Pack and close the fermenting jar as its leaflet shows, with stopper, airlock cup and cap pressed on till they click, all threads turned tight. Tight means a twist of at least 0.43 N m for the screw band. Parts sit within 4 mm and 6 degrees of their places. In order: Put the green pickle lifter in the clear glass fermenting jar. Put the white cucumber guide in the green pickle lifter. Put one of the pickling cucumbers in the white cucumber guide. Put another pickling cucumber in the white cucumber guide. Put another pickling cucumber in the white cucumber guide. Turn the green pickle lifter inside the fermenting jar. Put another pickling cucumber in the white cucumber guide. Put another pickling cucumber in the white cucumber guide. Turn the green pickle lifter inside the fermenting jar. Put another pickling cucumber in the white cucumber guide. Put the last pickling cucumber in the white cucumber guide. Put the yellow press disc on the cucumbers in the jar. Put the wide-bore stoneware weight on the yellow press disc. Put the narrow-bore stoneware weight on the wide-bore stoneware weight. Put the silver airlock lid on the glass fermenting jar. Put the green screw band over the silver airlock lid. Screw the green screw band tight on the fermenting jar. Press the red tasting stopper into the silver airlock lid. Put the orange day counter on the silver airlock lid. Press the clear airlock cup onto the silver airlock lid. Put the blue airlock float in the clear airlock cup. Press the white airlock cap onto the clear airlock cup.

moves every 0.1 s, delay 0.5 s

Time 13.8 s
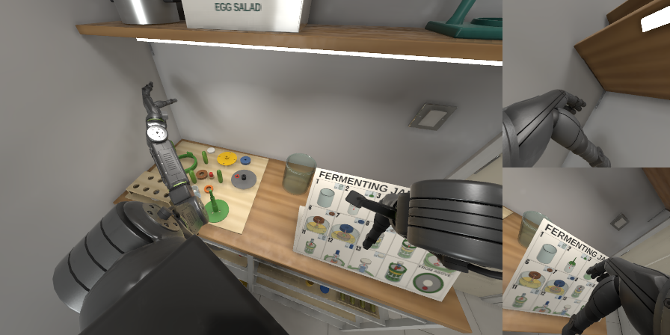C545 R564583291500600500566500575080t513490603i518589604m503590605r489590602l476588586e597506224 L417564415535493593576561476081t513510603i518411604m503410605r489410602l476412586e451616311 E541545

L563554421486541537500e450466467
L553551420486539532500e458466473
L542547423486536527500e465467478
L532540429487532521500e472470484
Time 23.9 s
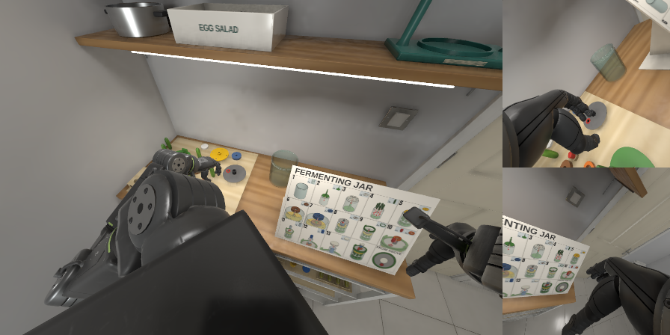C548 R578582272500600500584500554080t513490603i518589604m503590605r489590602l476588586e592505199 L460628351504600504443506418033t513483604i520437605m505437605r492466555l483467550e418601263 E557548

L499503499500500501500
hold
hold
hold
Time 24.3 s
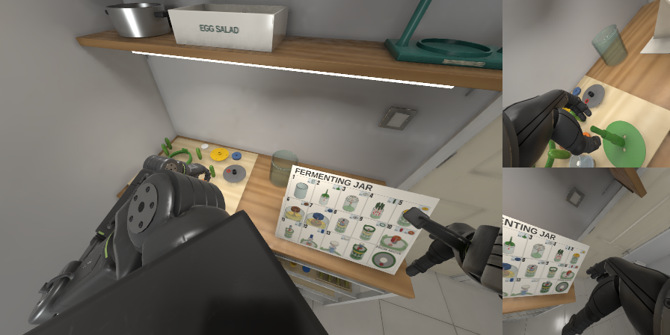C548 R578582272500600500584500554080t513490603i518589604m503590605r489590602l476588586e593505200 L452634348501600500448501414034t513484604i520437605m505437605r491466555l483467550e418601259 E557548

hold
hold
L501500500
hold
hold
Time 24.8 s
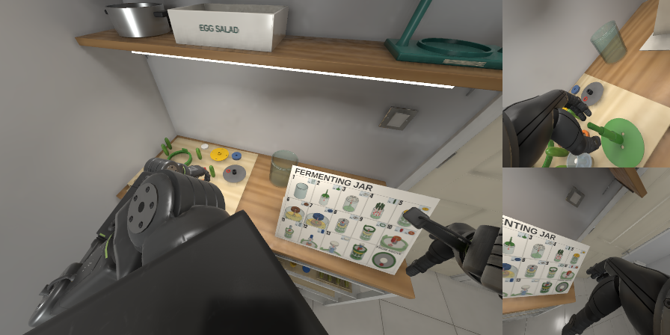C548 R578582272500600500584500554080t513490603i518589604m503590605r489590602l476588586e592505199 L452636348500600500448500414035t513484604i520437605m505437605r491466555l483467550e419601258 E557548

L500500500
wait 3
L500510498t500498500i500503500m500503500
L500521498t500492500i500508500m500508500
L500529498t500489500i500512500m500512500
L500529498t500489500i500511500m500511500
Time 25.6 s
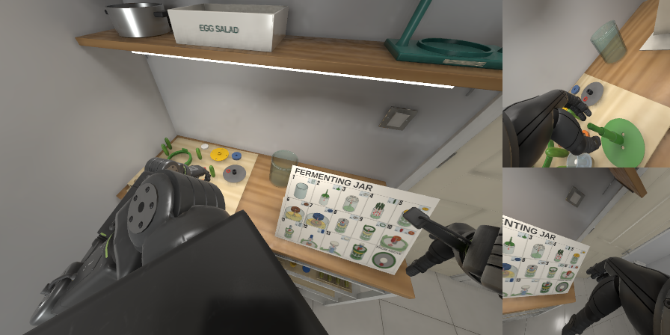C548 R578582272500600500584500554080t513490603i518589604m503590605r489590602l476588586e592505199 L452636348500600500448500414035t513484604i520437605m505437605r491466555l483467550e419601258 E557548

L499521498t500494500i500506500m500505500
Lt500498500i500503500m500503500
L500505499i500502499
Lt501492497i499506498m500505498r500500499l500500499
Lt501485494i499509496m500508496r500500497l500500498
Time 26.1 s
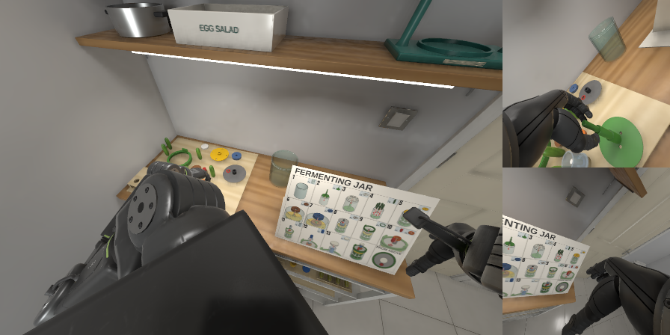C548 R578582272500600500584500554080t513490603i518589604m503590605r489590602l476588586e592505199 L452642348500600500448500414018t513476604i520446606m505446605r491466555l483467550e421603257 E557548

Lt502482493i498509497m499508496
Li498509497l501500498
Li498509497r500500498l501500498
Lr500500498
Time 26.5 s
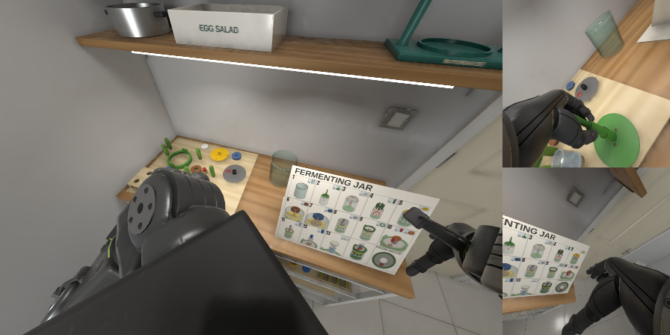C548 R578582272500600500584500554080t513490603i518589604m503590605r489590602l476588586e592505199 L452646348500600500448500414012t513474604i520450605m505450605r491466555l483467550e422604257 E557548

Lr500500498l500500498
hold
Lr500500498l500500498
hold
hold
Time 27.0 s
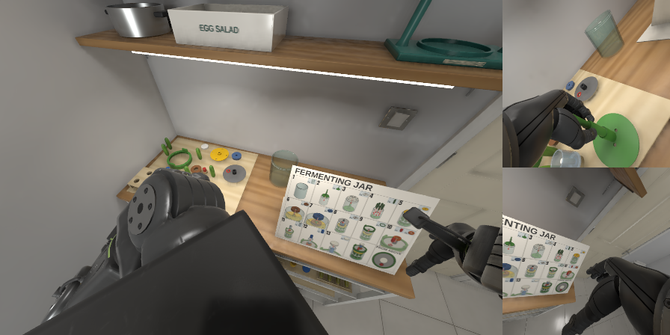C548 R578582272500600500584500554080t513490603i518589604m503590605r489590602l476588586e592505199 L452646348500600500448500414008t513472603i520451605m504451604r492467551l483467547e422604257 E557548

L499486499r500499498l500499499
L501473501
L508462512
L516457524
L525459538
L531462548500501500500t501484494r500499499l500499499e489497572
L537466553e490490579
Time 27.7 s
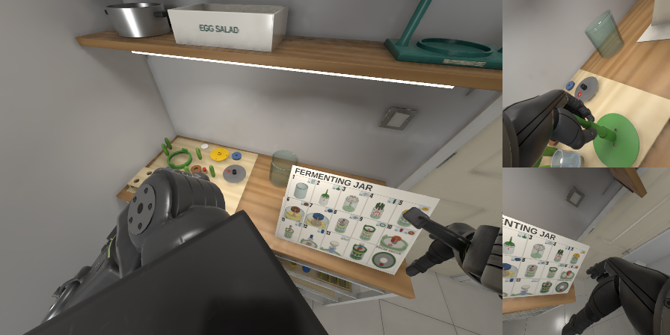C548 R578582272500600500584500554080t513490603i518589604m503590605r489590602l476588586e592505199 L452645348500600500448500414008t513472603i520451605m504451604r492466549l482467544e421603257 E557548

L540468554e490479582
L545470551e495474581
L550472547501501500500e504475578
L556474541i498510496r500499500e510472575
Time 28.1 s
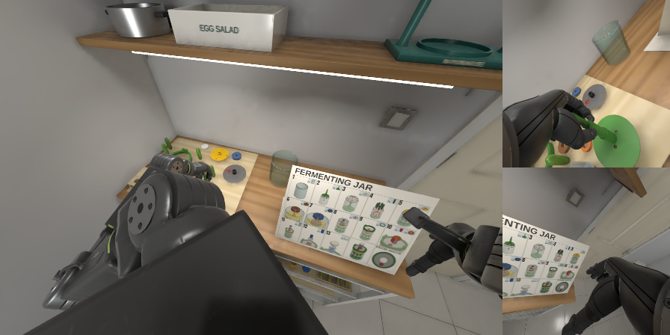C548 R578582272500600500584500554080t513490603i518589604m503590605r489590602l476588586e593505199 L457632356500600500448500414008t513472603i520451605m504451604r492466548l482466544e418603272 E557548

L560476537501501499500e515467573
L564478531501501499500e520466569
L566479526e526466565
L568479519501501500500
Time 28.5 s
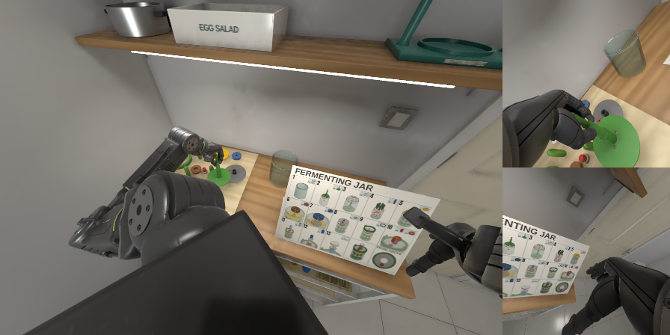C548 R578582272500600500584500554080t513490603i518589604m503590605r489590602l476588586e593505199 L469623372499600499448499415008t512472603i520451605m504451605r492465547l482465543e415596296 E557548

L570478513501501500500
L571478506
L571477499501501499500
L570476492
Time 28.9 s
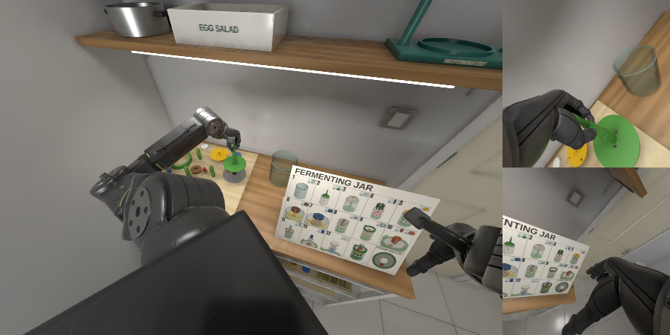C548 R578582272500600500584500554080t513490603i518589604m503590605r489590602l476588586e592505199 L485617383500600499447499415008t512472603i519451605m504451604r492464547l482465543e419589313 E557548

L568476488501501499500
L563482486e555402530
L556491486500501499500
L541506487
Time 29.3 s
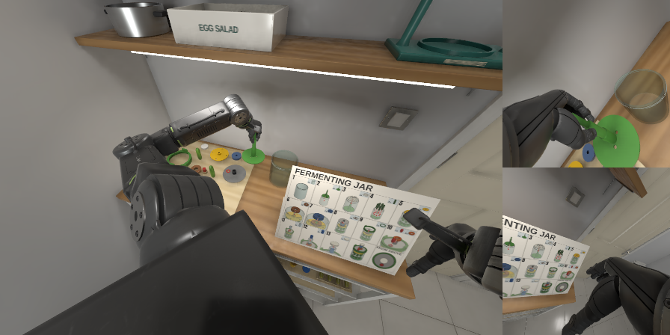C548 R578582271500600500584500554080t513490603i518589604m503590605r489590602l476588586e592505198 L509610388499600500446499416008t512472603i519451605m504451605r492464547l482465543e431572336 E557548

L525517490
L511517494
hold
hold
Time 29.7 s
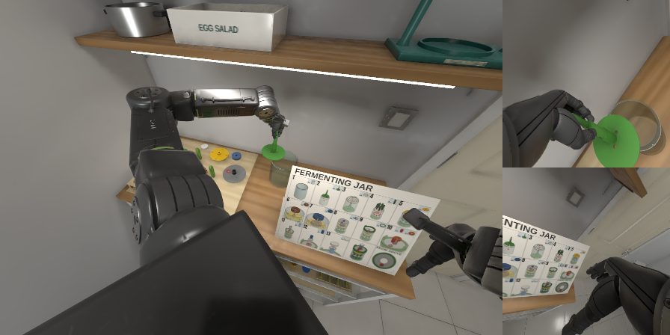C548 R578582271500600500584500554080t513490603i518589604m503590605r489590602l476588586e592505198 L528604386499600501445500416008t512472603i519451605m504451604r492464547l482465543e442551345 E557548

hold
L500500497
hold
hold
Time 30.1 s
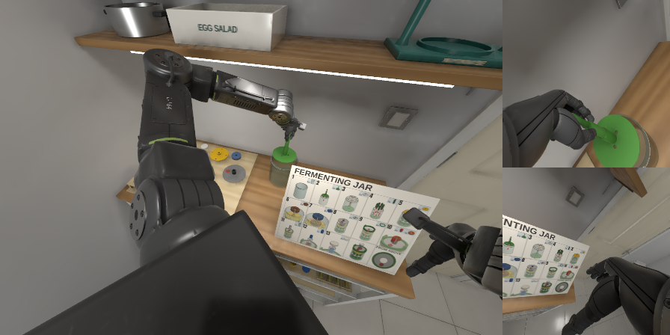C548 R578582272500600500584500554080t513490603i518589604m503590605r489590602l476588586e591504199 L538607384499600501445500417008t512472603i519451605m504451604r492464547l482465543e454538349 E557548

L499500498501500499500
L499500497502500498500
L499500496503500497500
L499500495503500496500
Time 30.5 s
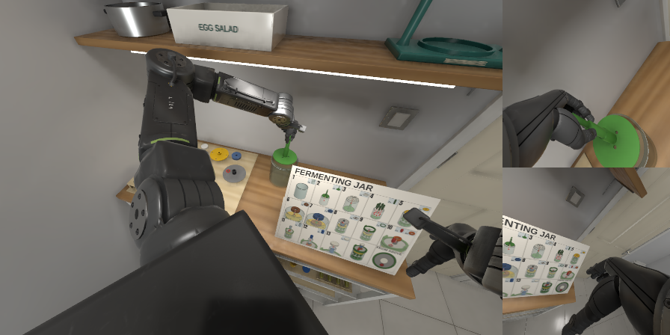C548 R578582271500600500584500554080t513490603i518589604m503590605r489590602l476588586e592504198 L538608384500600500444500417008t512472603i519451605m504451605r492464547l482465543e455538349 E557548

L499501496
L499504497
L499514498
L499526498
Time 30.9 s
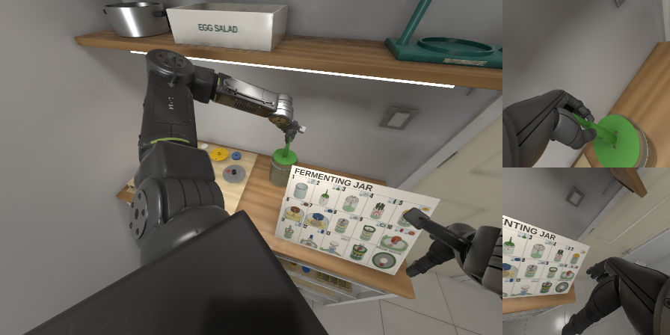C548 R578582271500600500584500554080t513490603i518589604m503590605r489590602l476588586e592504198 L538609383501600501445502417008t512472603i519451605m504451605r492464547l482465543e454539349 E557548

L499540498
L500549498
L499555498e531506508
L499557498e537506508
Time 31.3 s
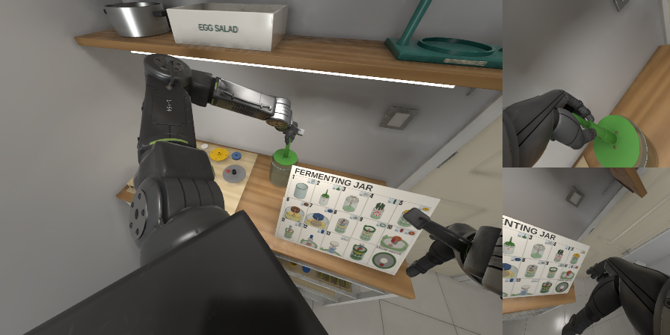C548 R578582271500600500584500554080t513490603i518589604m503590605r489590602l476588586e592504198 L538610383504600503445505417008t512472603i519451605m504451605r492464547l482465543e453540349 E557548

L499554498e539506507
L499548497e538506505
L500537497e535502503
L499525497e533498501
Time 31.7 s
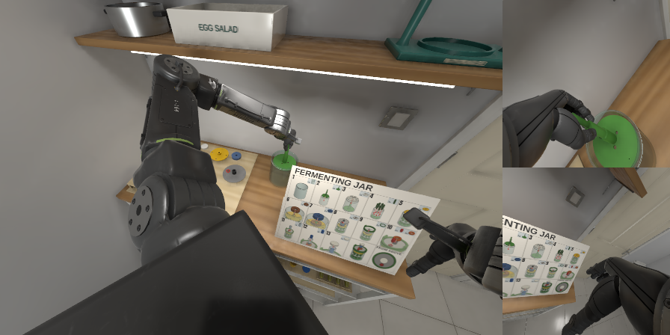C548 R578582271500600500584500554080t513490603i518589604m503590605r489590602l476588586e592504199 L538622383504600503445505417008t512472603i519451605m504451605r492464547l482465543e459542351 E557548

L499514498
hold
L499501499
hold
